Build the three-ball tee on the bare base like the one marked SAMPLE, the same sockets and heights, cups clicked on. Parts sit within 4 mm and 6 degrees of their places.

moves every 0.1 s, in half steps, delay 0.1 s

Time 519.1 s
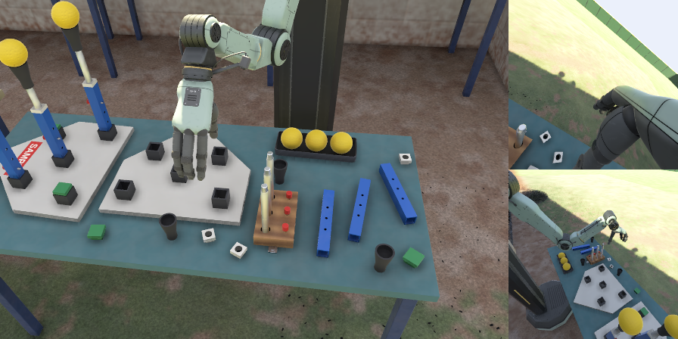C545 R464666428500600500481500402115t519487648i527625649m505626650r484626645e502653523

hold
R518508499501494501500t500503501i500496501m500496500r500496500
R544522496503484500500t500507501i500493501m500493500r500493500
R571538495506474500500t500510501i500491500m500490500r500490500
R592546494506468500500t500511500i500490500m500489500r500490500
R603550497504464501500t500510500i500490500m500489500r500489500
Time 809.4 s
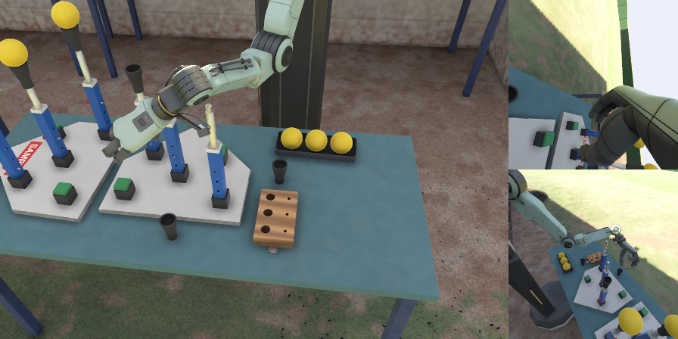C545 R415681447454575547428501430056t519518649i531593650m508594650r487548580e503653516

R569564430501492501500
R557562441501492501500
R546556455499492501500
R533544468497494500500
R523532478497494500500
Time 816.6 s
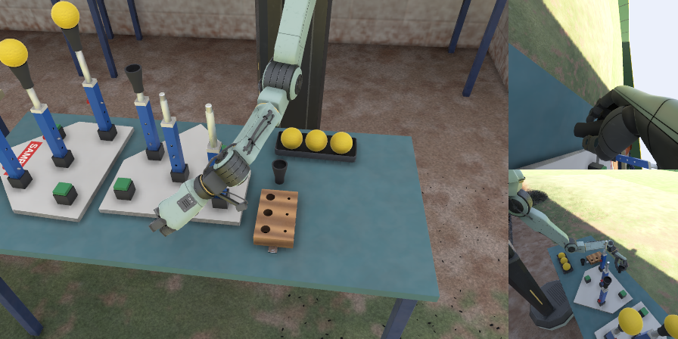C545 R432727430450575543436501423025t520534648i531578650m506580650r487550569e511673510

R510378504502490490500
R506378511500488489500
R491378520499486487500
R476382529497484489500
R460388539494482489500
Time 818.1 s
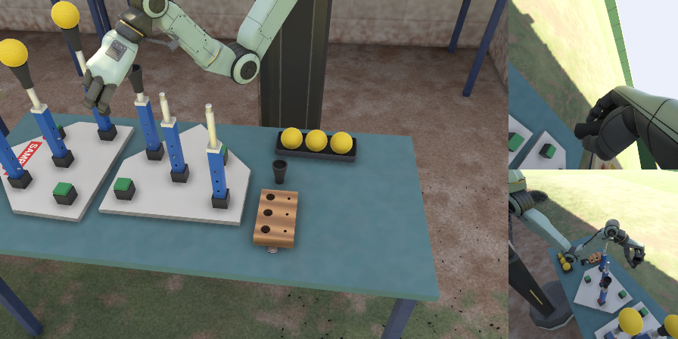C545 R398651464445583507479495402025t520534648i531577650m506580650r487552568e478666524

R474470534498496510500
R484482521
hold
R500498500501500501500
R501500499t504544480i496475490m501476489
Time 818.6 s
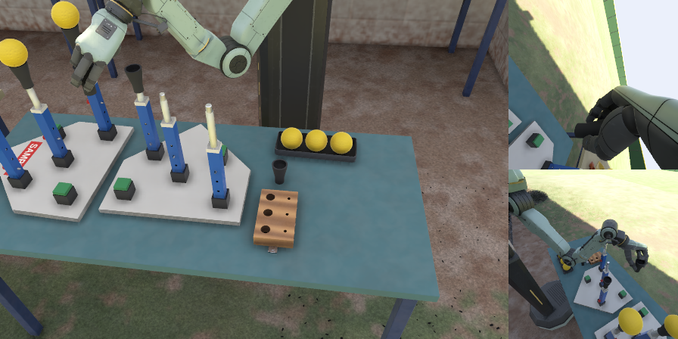C545 R391644472439579504484492402025t520534648i531577650m506580650r487552568e473664528

hold
B498500502
B491500509
B481500520
R501498504 B471499530
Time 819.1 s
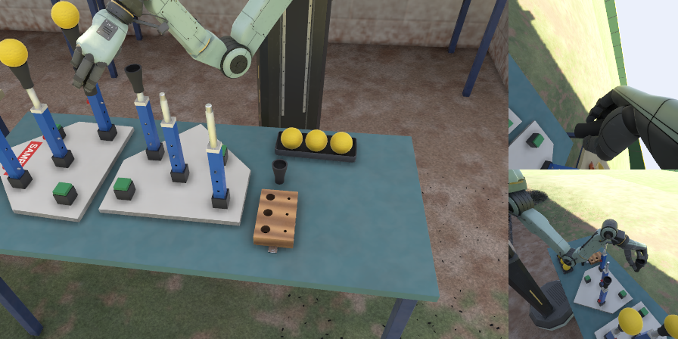C545 R391644471439579504485493401025t519534648i531577650m508580650r487552568e474664529

B463499539
B455498545
R500500500 B449498551
B445497556
B443497559
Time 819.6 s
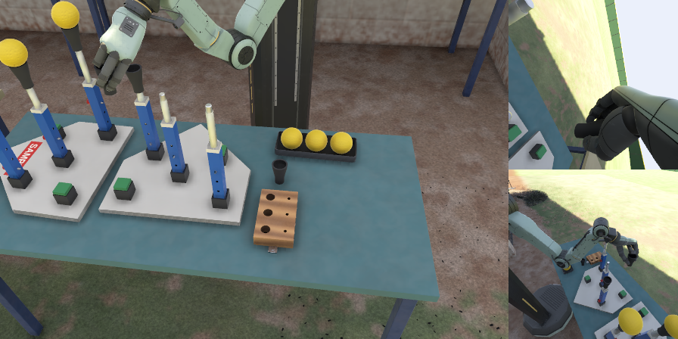C545 R405644472439579494500493400025t519534648i531577650m508580650r487552568e477664542

R501498501 B441497560
B442497559
B444497557
B448497553
B454498547
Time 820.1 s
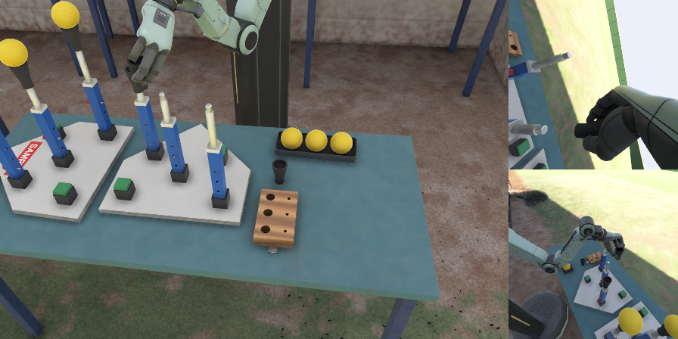C545 R424644478442579480523493403025t519534648i531577650m508580650r487552568e478664561

B461498539
B469499531
R500502497 B478499521
B488499511
R499500499
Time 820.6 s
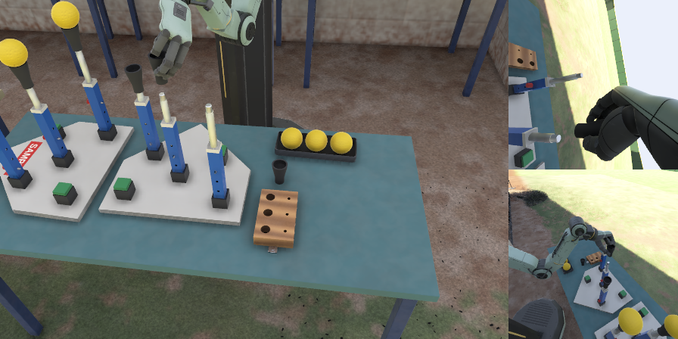C545 R434644483445579472536493407025t519534648i531577650m508580650r487552568e477664573

Rt506544480
hold
hold
hold
hold
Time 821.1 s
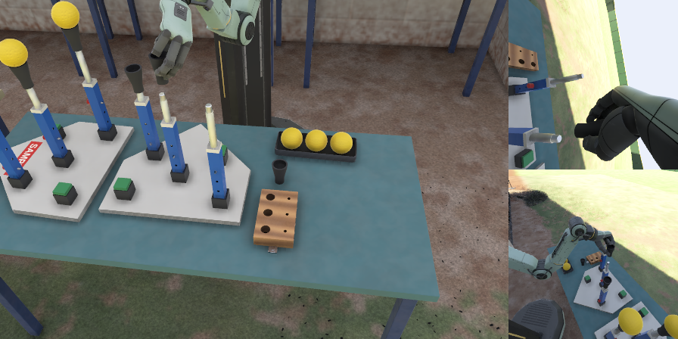C545 R434644483445579472537493407025t519534648i531577650m508580650r487552568e476664574

R501500499
hold
hold
hold
R487504510503500503500
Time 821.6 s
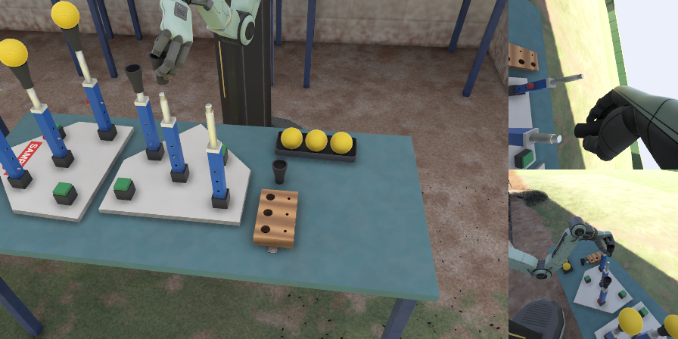C545 R434644483445579472537493407025t519534648i531577650m508580650r487552568e476664574

R476512518507500507500
R480526514
R491536506
R499534501500502503500
R501524501
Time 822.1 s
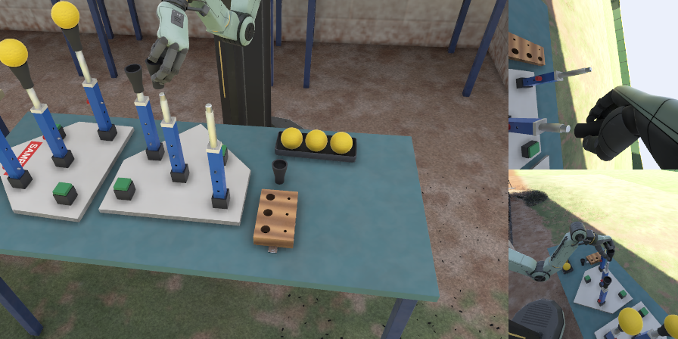C545 R430650486443578475537497407025t519534648i531577650m508580650r487552568e476666577

R501512501500500500500
hold
hold
hold
hold
R500502500502500493500
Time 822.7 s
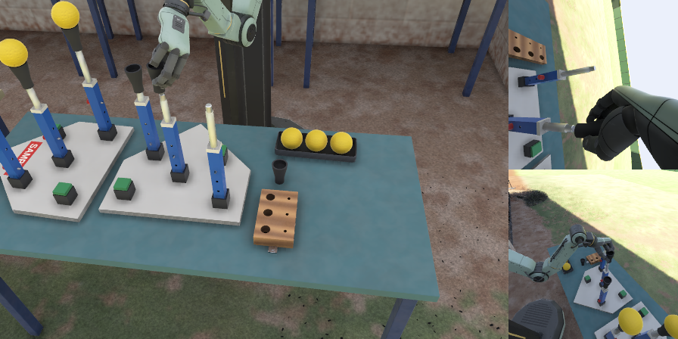C545 R430652486442578475536497407025t519534648i531577650m508580650r487552568e477668578

R497504500503500486500
R496506499503500489500
R499508499
R501510501
R501508501
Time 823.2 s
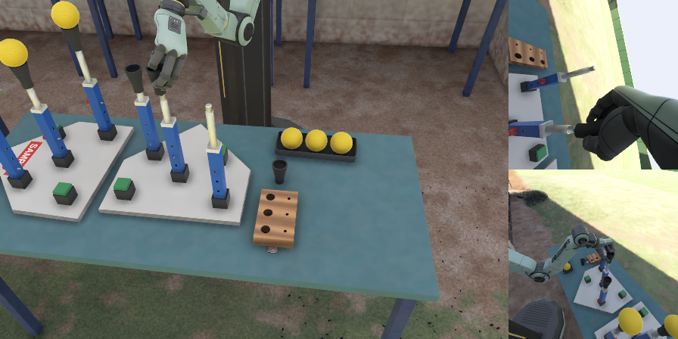C545 R430654486448582477536496407025t519534648i531577650m508580650r487552568e475667578

R501506501
R500508500
R500510500
R500510500
R500510500
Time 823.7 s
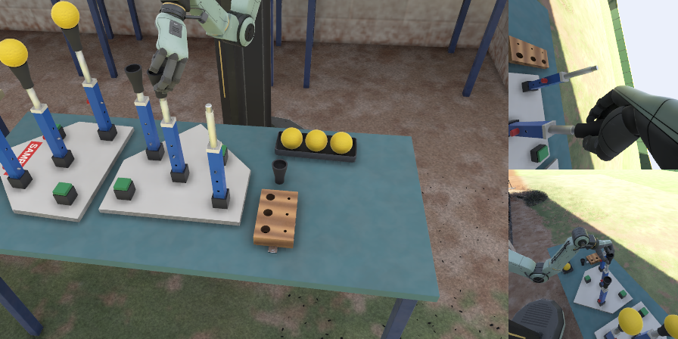C545 R430657486448582477536496407025t519534648i531577650m508580650r487552568e476668579

R500510500
hold
R500502500
hold
Rt507544481i496474490
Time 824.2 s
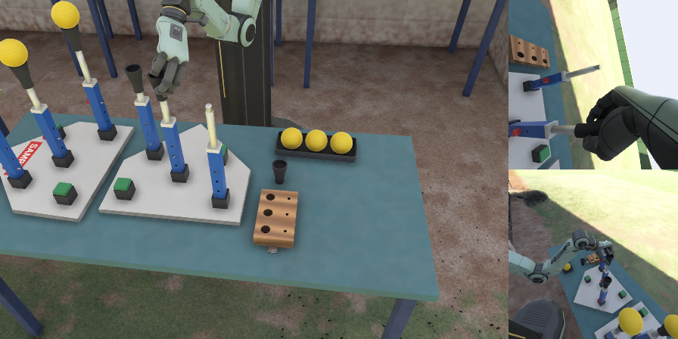C545 R430659486448582477536496407025t519534648i531577650m508580650r487552568e477669580

hold
R500502500
R501506501
R501508501
R500508500
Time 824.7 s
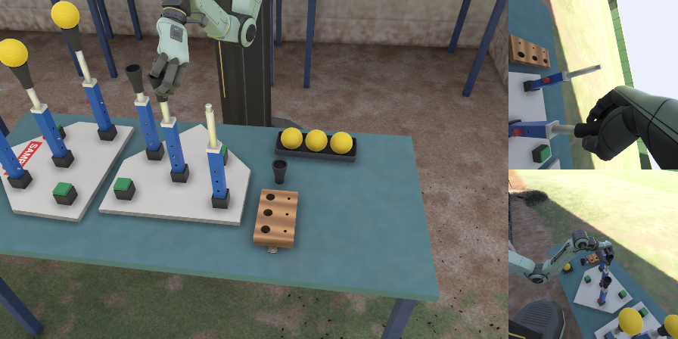C545 R430659486448582476536496407025t520534648i530577650m508579650r487552568e477669580

R500512500
R500516500
R499520499
R499524499
R499526499
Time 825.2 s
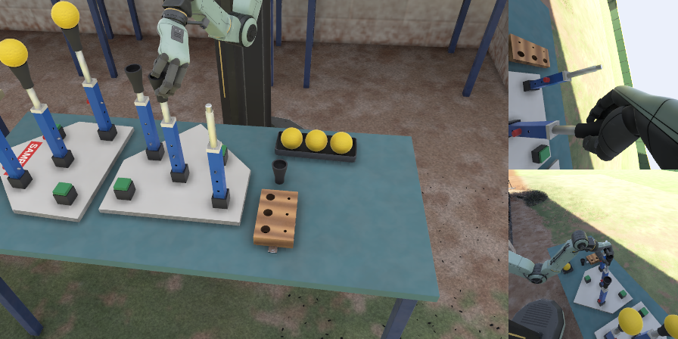C545 R430660486448582476536495407025t518534648i530577650m508580650r487552568e477670581

R499528499t507546479i497477491m499477490
R499532499
R497536500
R496540499
R496544499
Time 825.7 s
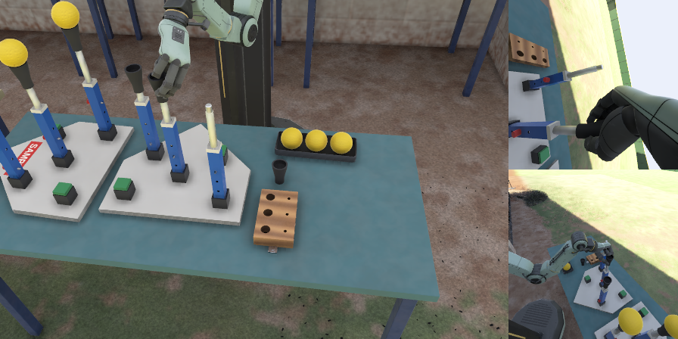C545 R431661486447581475536494407024t515535648i529577649m506580650r487552568e478670582

R497504494500500500500 B500500500
R496502496504500499500
hold
hold
hold
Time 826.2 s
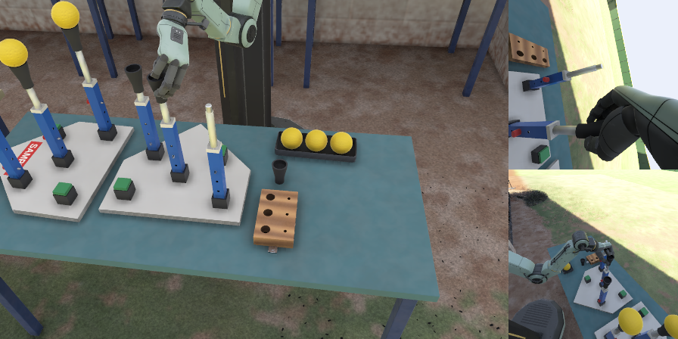C545 R430660485448582476536495407025t516535648i529577649m507581650r487552568e477670581

hold
R499498499503500500500
R500486500
R500474500
R500466500t507545479i498476491
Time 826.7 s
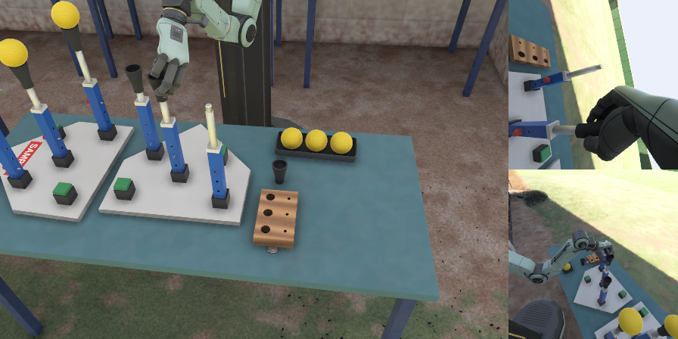C545 R430659486448582477536497407025t517534648i530577650m507580650r487552568e477669580

R500478503
R500492500
R500498500
R500498500500500500500
R501500501
R503510500
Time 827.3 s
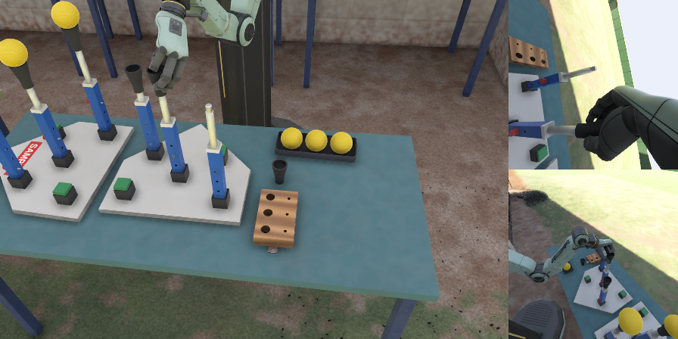C545 R430655486448582477536496407025t517534648i532576649m507581650r487552568e476667578

R504518501499500501500
R503522500
R501520501
R501512501
R500504500
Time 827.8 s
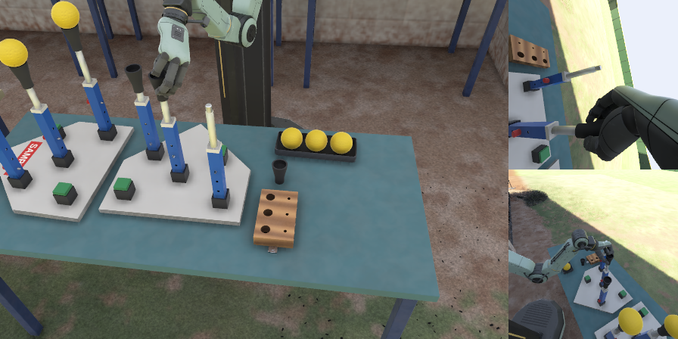C545 R431660486448582476536496407024t517534648i532576649m507581650r487552568e477669580

R500502500
hold
hold
Rt502524492i498488496m500487495
Rt499500500i500499500m500499500
Rt500499500i500501500m500501500
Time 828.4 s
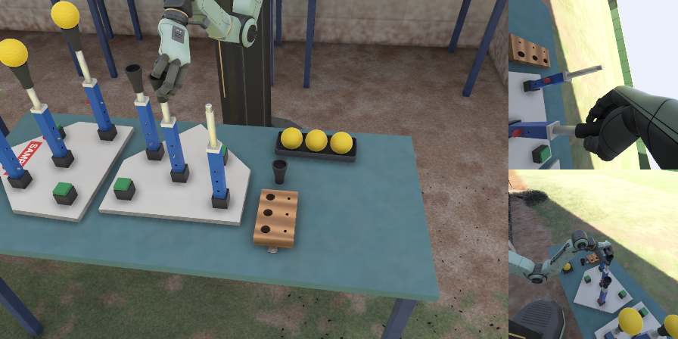C545 R431660486448582476536496407025t517534648i532577649m508581650r487552568e478670581

hold
Rt501501500i500501500m500501500
Rt501500500i500501500m500501500
Rt501496500i500505500m500505500r500500501
Rt502492500i499510500m500508499r500498505
Rt502490500i499512500m500509499r500497508
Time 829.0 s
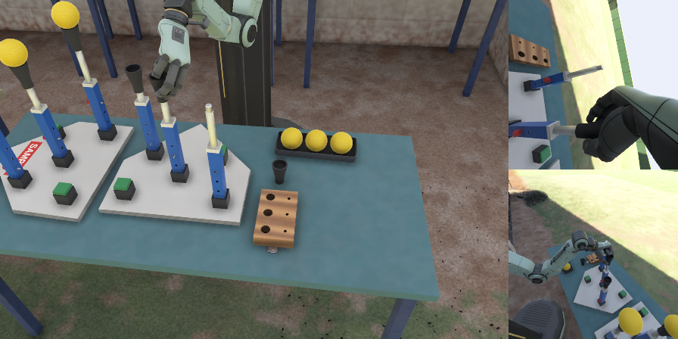C545 R431660486448582476536496407034t517529648i532581650m508585650r487552568e478670581

Rt502490500i499511500m500509499r500497508
Rt501494500i500506500m501505500r500499506
Rm501502500r500500504
Rm500499500r500500502
hold
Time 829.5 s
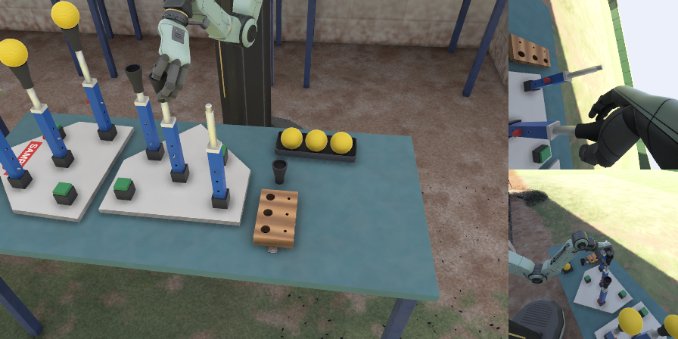C545 R431660486448582476536496407056t519518648i531593650m508595650r487549579e478670581

Rr500500501
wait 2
R506476503t500497500i500504500m500503500
R511452506t500496500m500504500
R514440506
R520448506
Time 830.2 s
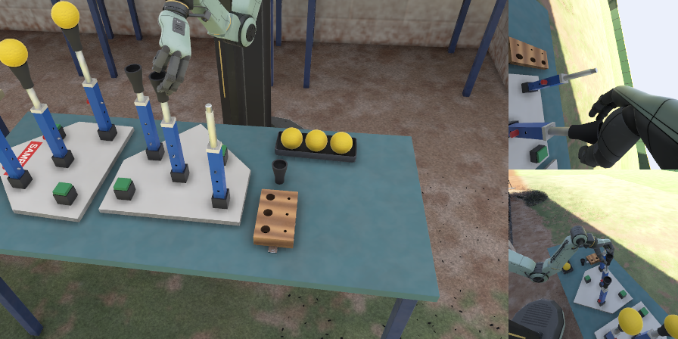C545 R432654486447582476536496407062t519515648i531597650m508597649r487549580e477668579

R540474506500498500500
R564510505500496503500
R581544502501496504500
R589568497501496504500
R589580494500494503500
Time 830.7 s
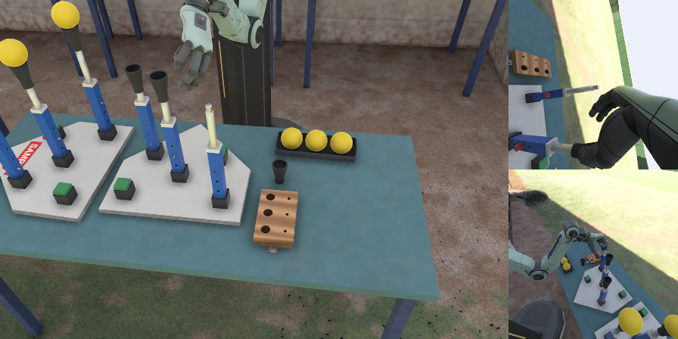C545 R448655487446581475539497408063t519515648i531597650m508598649r487549580e483670578

R588584495499492504500
R586584497499492504500
R586584497500494503500
R588584498500494503500
R588584498499492504500
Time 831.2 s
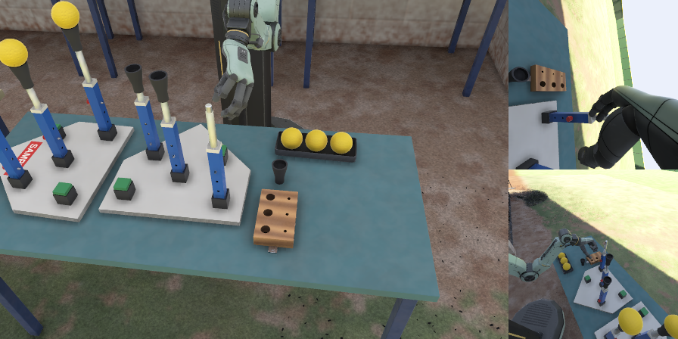C545 R472678486445579472544498410064t519515648i531597650m508598649r487549580e499682593

R586584500499492504500
R583584502499492504500
R583586502499490504500
R585586504500490503500
R582584504499490501500
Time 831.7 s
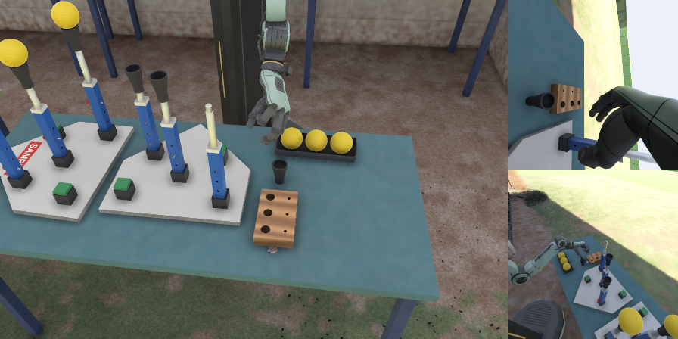C545 R496701486444576467551500414064t519515648i531597650m508598649r487549580e509688607

R576582504497492503500
R559578504499492501500
R542566501
R518554499500496500500
R501540499
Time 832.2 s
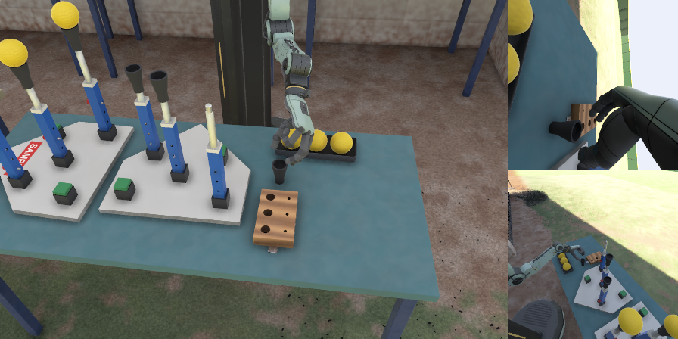C545 R512722486444574463556500417064t519515648i531597650m508598649r487549580e513690614

R496520499
R499504499499500499500
hold
hold
R497514500
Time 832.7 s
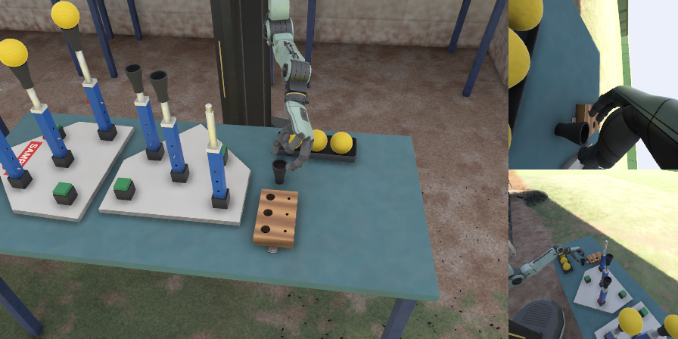C545 R512726486445574462556500417064t519515648i531597650m508598649r487549580e512690615

R494530497
R494540497
R496540496
R494538497
R494532497
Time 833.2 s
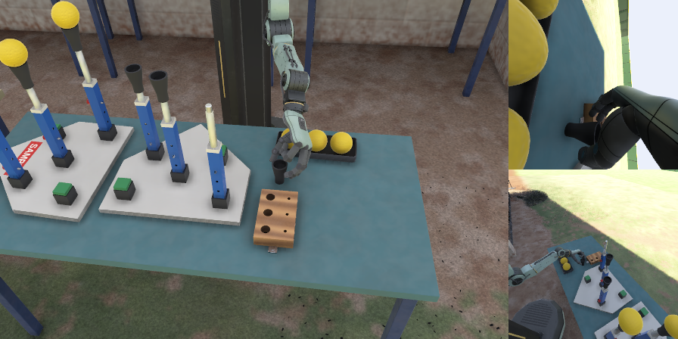C545 R510735485445574463556500417064t519515648i531597650m508598649r487549580e512690615

R497524497
R499518499
hold
hold
hold
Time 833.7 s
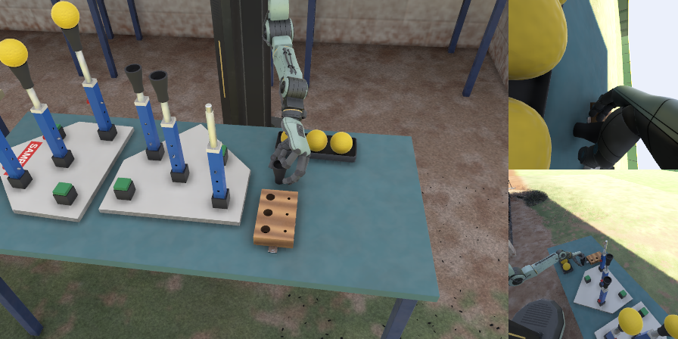C545 R510740484445574462556500417064t519515648i531597650m508598649r487549580e512690614

R500500500
Rt500503500i500498500m500499500
Rt500506500i500495500m500495500
hold
Rt500505500i500495500m500496500
Rt500504500i500495500m500496500
Ri500495500m500496500
Rt500503500i500495500m500496500
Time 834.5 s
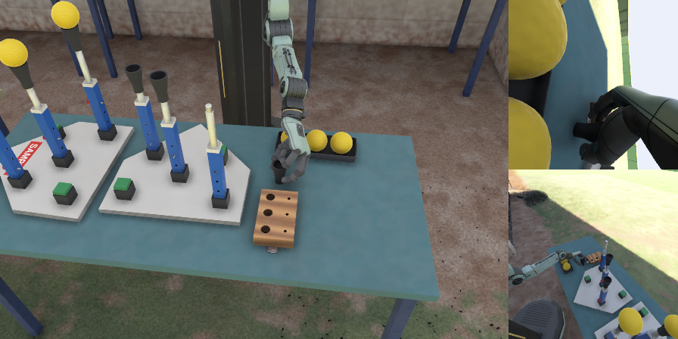C545 R510740484445574462556500417050t519521648i531591650m508592649r487549580e512690614

Rt500503500i500496500m500496500
Rt500503500i500496500m500496500
Rt500504500i500496500m500496500
Rt500504500i500496500m500496500
Rt500504500i500496500m500496500
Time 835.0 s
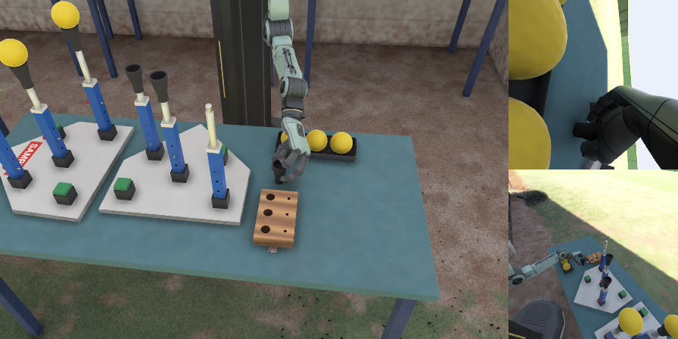C545 R510740484445574462556500417039t519526648i531584650m508586649r487549580e512690614

Rt500504500i500496500m500496500
Rt500504500i500496500m500496500
Rt500499500i500496500m500501500
Rt500501500i499500500m501500500
Rt501519495i499493497m500492497r500500498
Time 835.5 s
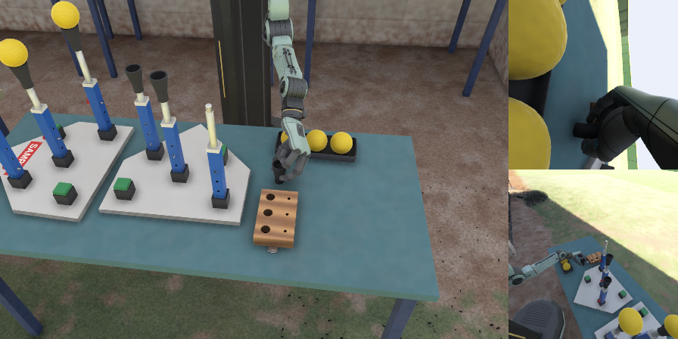C545 R510740484445574462556500417032t519528649i531578650m508582650r487549580e512690614

Rt504537488i498485495m499483494r500500496
Rt504540484i498481493m499481492
Rt504539485i497480494m499480492r500500496
Rt504539485i497479493m499479492r500500497
Rt504540484m499479491r500500497
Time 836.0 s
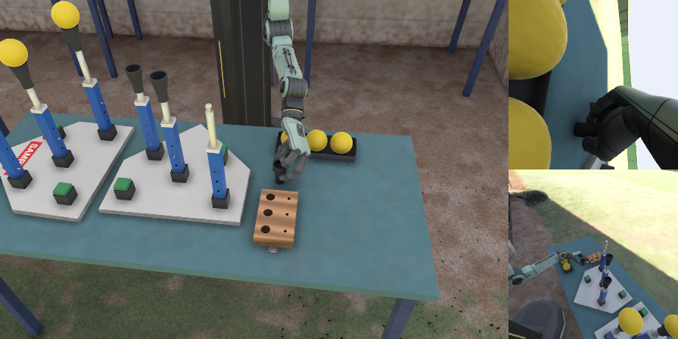C545 R510740484445574462556500417027t520533648i531578650m508581649r487549575e512690614

Rt504541483i497479492r500501497
R500496500t505543482i496478492m500478491r500501497
R499474499t505543481r500501497
R496446496t505544481m499478490r500501497
R487422487r500501497
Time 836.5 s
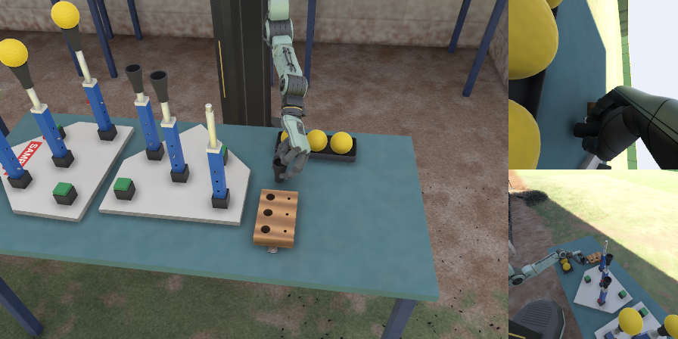C545 R509736484445574462556500417026t520533648i531577650m509581649r487550570e512690614

R478408477
R469398471501502499500
R465390467
R464388468
R462388470
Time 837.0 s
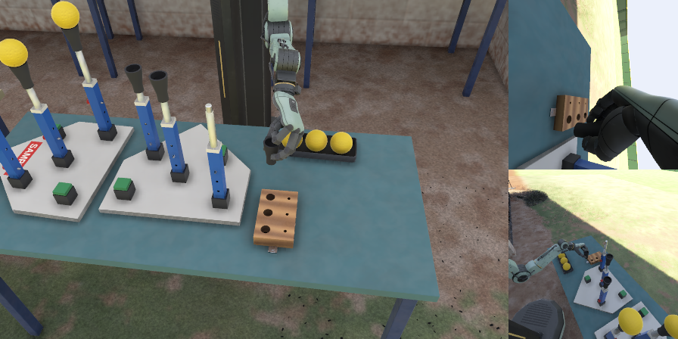C545 R502709477445575463556500417026t520533648i530577650m508580649r487551568e511687606

R461388471501500499500
R462386473
R461388471
R459388473499498499500
R459388475
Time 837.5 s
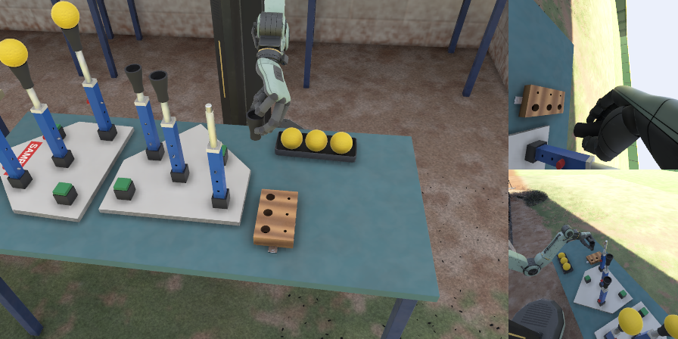C545 R492678469446576463557499418026t520533648i530577650m508580649r487551568e507680587

R458388477
R455390477501498499500
R451392475
R442398475
R435412477
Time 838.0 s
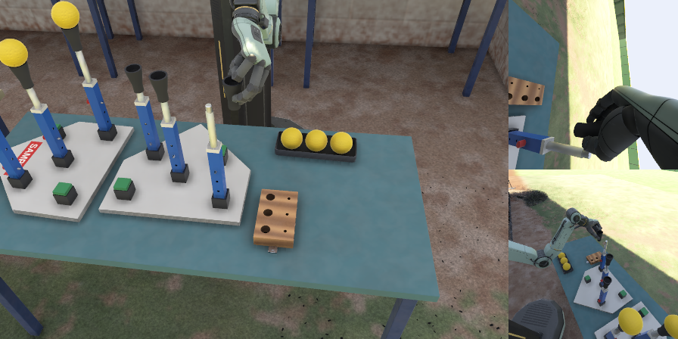C545 R479647463448576462558499419026t520533648i530577650m508580649r487551568e499665567

R435448479500498500500
R442484484
R465514490
R489528497t504544480i497477491m499477490r500501500
R501524501
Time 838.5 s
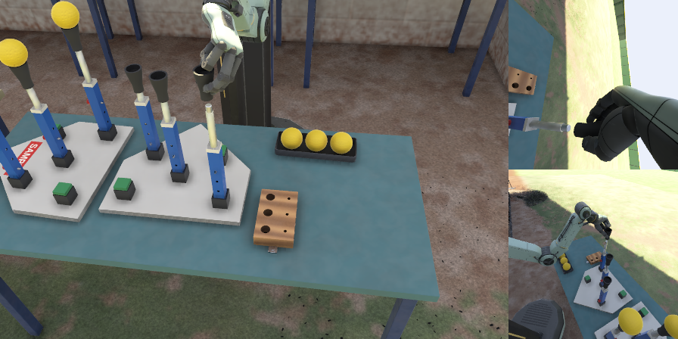C545 R465640458448577462559499419026t520533648i530577650m508580649r487551568e489655560

hold
hold
hold
hold
R500502500503500497500
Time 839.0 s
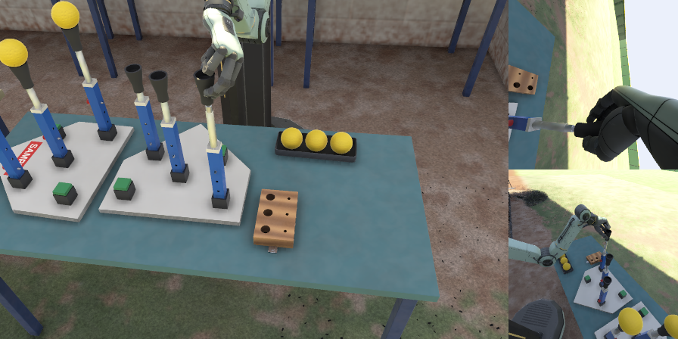C545 R465642458448576461559499419026t519533648i530577650m507581649r487552568e489657561

R500504500504500496500
R500506500
R500508500
R500508500
R500506500
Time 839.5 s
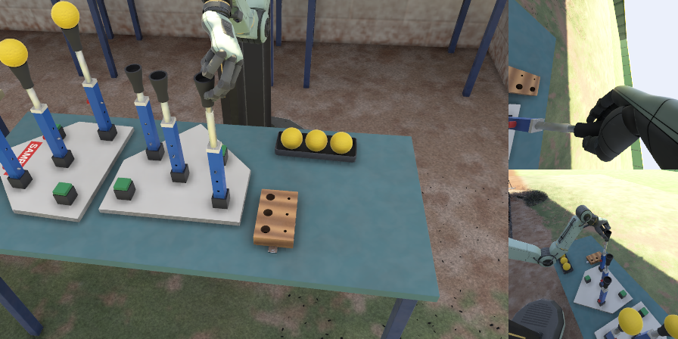C545 R465644458450578463559499419026t519533648i530577650m507581649r487552568e489657561

R500508500
R500510500t503543481
R501510501
R501508501
R500508500
